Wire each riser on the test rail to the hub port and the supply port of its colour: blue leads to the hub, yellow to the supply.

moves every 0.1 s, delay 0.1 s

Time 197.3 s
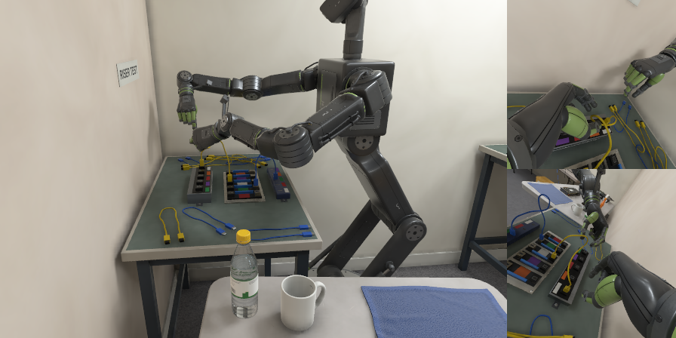C520 R438582598512599495510494401016t515525625i515569626m506544574r490540566l479539560e499547634 L453588559494556583599496510028t515474624i524432625m507432625r490460566l479461560e526563459

R535485496511504496500 L497492468490499498500
R540487493511506496500 L496498463489498498500
R542488488511509498500 L495501459489498498500
R545490484510512501500 L494505455488498498500
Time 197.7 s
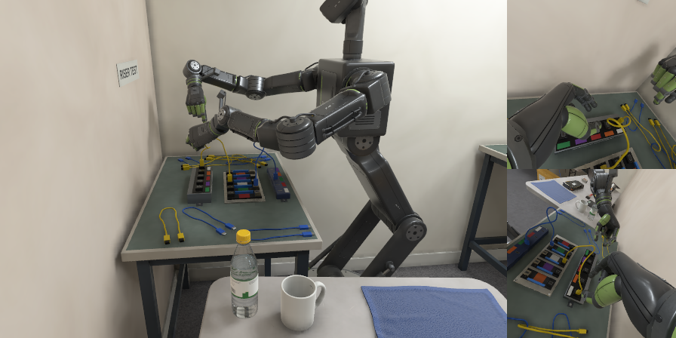C520 R452576597518598509503509400016t515525625i515569626m506544574r490540566l479539560e505551647 L451587545493568573599495514028t515474624i524432625m507432625r490460566l479461560e528554452

R547493481508515503500 L493506453487498498500
R549496478506518505500 L493508453486498498500
R547500474503521507500 L493510453486498498500
R542506469499523508500 L494512453486497497500
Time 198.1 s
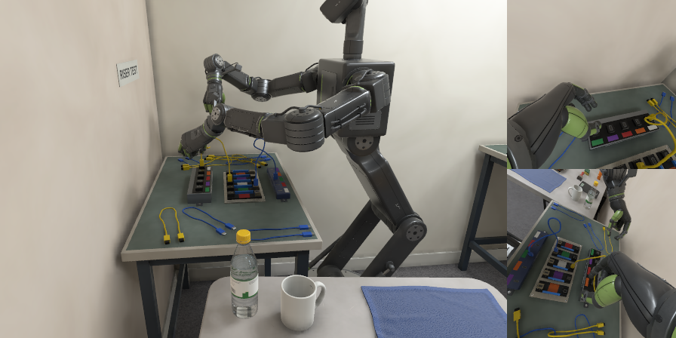C520 R472573589514598516478519404016t515525625i515569626m506544574r490540566l479539560e512555656 L447590524494581559598495518028t515474624i524432625m507432625r490460566l479461560e531548447

R528513468496524509500 L493512453486497498500
R507519473494523509500 L493514453486498498500
R492519482493519507500 L493516454486498497500
R486515491493514506500 L492517455486497497500
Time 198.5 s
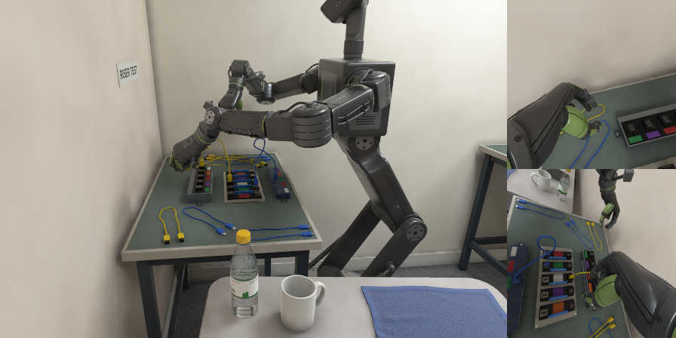C520 R479580576504600507446508416016t515525625i515569626m506544574r490540566l479539560e516561658 L444597503495591541597495522028t515474624i524432625m507432625r490460566l479461560e533546444

R489509497495509504500 L493519457486497498500
R496503500 L494521458486498498500
L495524459486498498500
R501499500 L494527461486497498500
